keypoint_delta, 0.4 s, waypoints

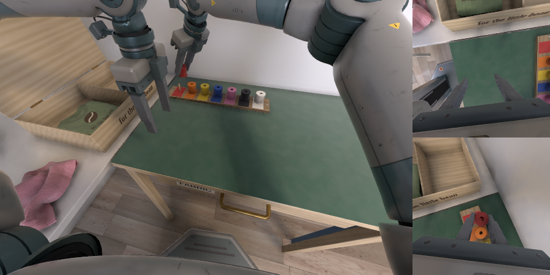R -100 289 616, -35 88 31, 66 0 75, 37. L -129 280 314, 0 100 0, 24 0 97, 80. Base. Camera 1193, 0 76 65, 100 0 0

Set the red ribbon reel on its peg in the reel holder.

R482521496501501497491501493 L500500500500500500500500500 B500500500
